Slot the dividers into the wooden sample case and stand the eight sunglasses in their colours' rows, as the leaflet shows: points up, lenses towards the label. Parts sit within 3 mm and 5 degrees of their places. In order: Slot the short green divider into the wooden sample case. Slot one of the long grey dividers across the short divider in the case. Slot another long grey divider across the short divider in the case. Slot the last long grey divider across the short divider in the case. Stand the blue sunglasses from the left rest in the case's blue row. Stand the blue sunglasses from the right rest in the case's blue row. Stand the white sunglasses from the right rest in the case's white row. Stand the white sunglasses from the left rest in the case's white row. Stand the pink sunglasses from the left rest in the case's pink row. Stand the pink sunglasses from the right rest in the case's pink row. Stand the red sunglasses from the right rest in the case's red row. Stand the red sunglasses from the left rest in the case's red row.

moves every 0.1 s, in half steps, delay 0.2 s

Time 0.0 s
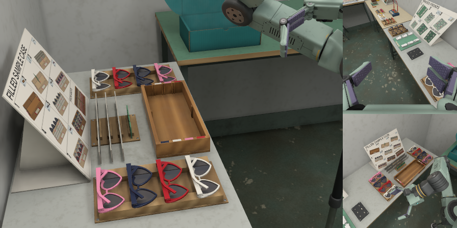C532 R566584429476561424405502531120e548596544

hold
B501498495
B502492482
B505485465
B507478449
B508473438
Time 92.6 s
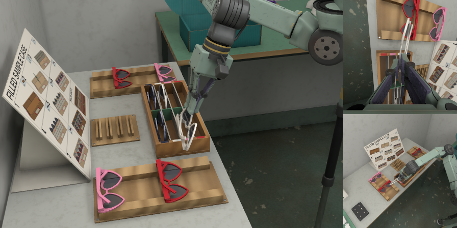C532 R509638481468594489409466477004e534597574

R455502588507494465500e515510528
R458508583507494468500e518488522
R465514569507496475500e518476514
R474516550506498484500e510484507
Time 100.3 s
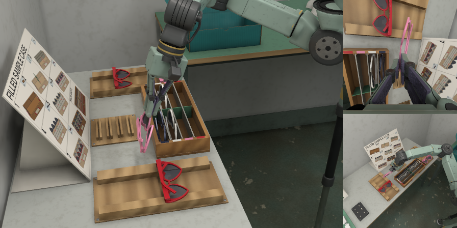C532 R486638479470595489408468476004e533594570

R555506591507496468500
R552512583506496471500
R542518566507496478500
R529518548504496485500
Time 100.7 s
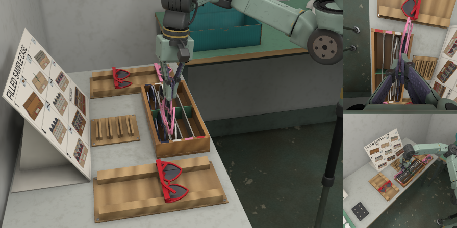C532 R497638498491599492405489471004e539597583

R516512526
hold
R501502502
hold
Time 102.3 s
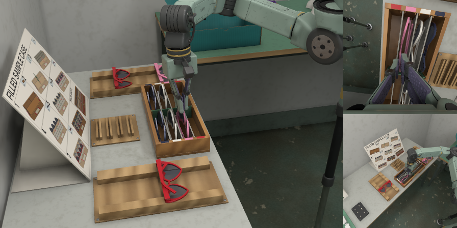C532 R503656508504600495405502469004e542607591

hold
hold
hold
hold
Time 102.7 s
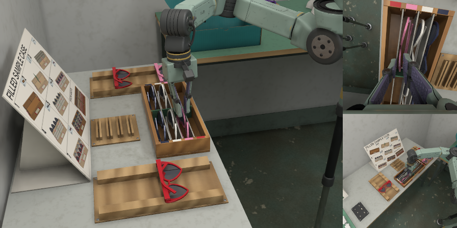C532 R503657508504600495405502469015e542607591

hold
R502474503
R501450512500500503507
R501450543499502513500
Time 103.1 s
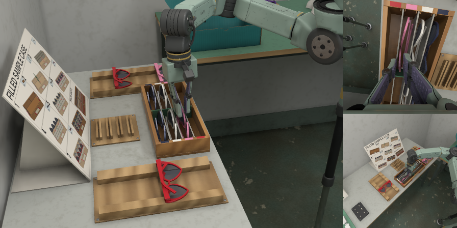C532 R503657508504600496405502469015e542607591

R501472578496504522500
R503490601494506526500
R503498608495506528500
R503502608495506528500
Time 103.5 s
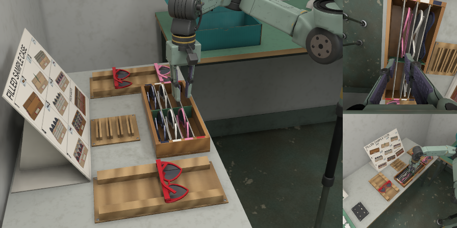C532 R504649519493600494405491471022e549604598

R502502606495506528500
R500502608495506528500e615554563
R501502609496506530500
R501502609496506530500
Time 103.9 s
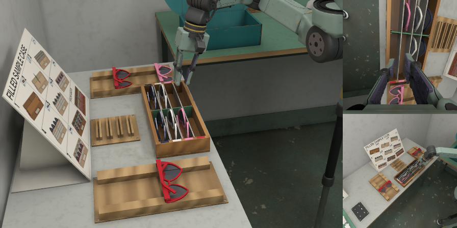C532 R504649541473596491407471476022e571610615

R503502608495506528500
R502506606494506526500
R502514606496506525500
R503520605496504522500
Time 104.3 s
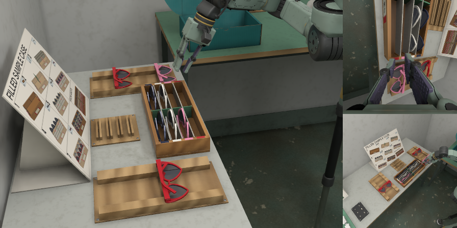C532 R505650563454588489414452481022e596623624

R504524603497504520500
R503528598497504517500
R504528588499504513500
R502526575500502510500
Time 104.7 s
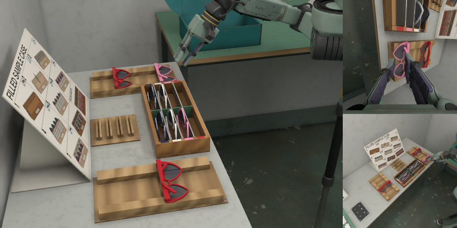C532 R505654584440579488422439485022e618638623

R502518555499502508500
R502510530499502506500
hold
hold
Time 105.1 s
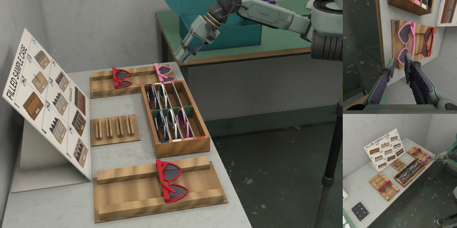C532 R506658598434574488427433487022e628647620

hold
R483520497499500508500
R469540495496500515500
R462548495495500513500
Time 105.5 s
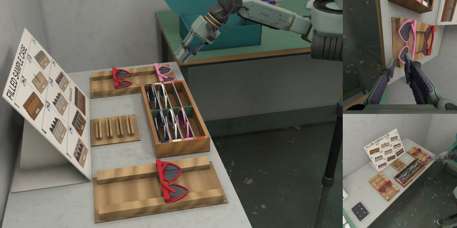C532 R506658599434574488427433487022e629647620

R467538494499500508500e482540488
R468526493
R471516494501500502478
R482504498500500500500
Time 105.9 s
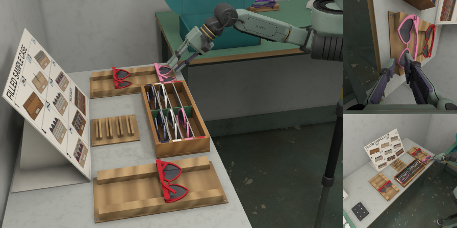C532 R498667597428568486433427488022e627656617

hold
hold
hold
hold
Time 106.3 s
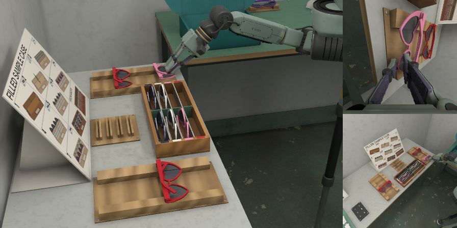C532 R495668597428568486433427488014e623658617

hold
hold
hold
hold
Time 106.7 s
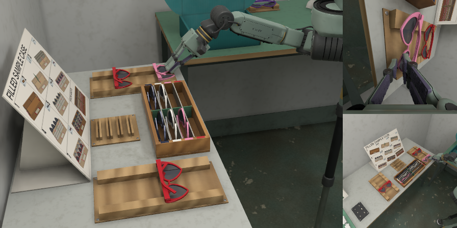C532 R495667597427567486434426487011e624658617

R501484502
R504458502
R504440499500502493500
R505438494500500490500
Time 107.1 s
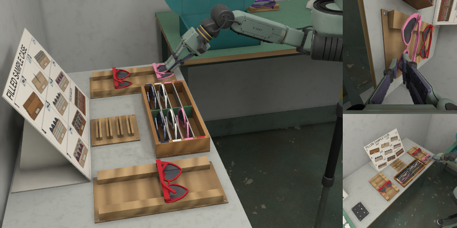C532 R495665597427567486435425487008e624657617

R502428486503498480500
R501418477505496472500
R499420461506494467500
R501436446506492464500
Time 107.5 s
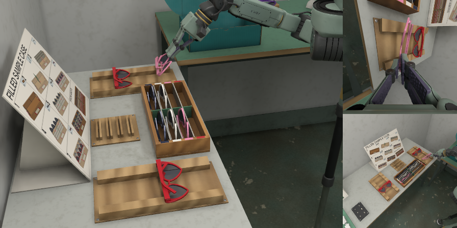C532 R496651595434574487428432486004e619645622

R500460431506492464500
R501478421506494464500
R499490415506494464500
R499494412506494464500
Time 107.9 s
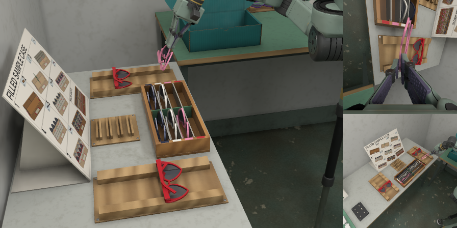C532 R496639583455588488414453479004e603622625

R499494412508494463500
R499494412508494463500
R500498414507492465500
R500506414506492467500
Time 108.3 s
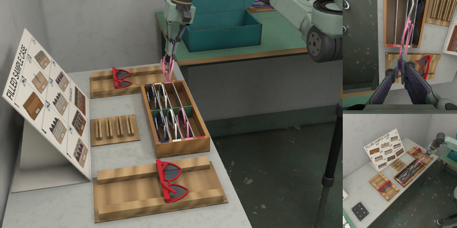C532 R496638566480598491406478474004e583607619

R500516431504496475500e432472455
R500518448503498483500e457468464
R500514473501498492500e481476479
hold
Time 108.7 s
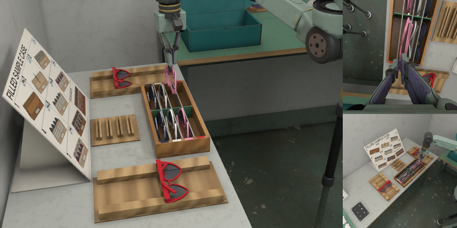C532 R496640550501600495405500470004e565599609

hold
hold
R503516500498500501500
R504534499
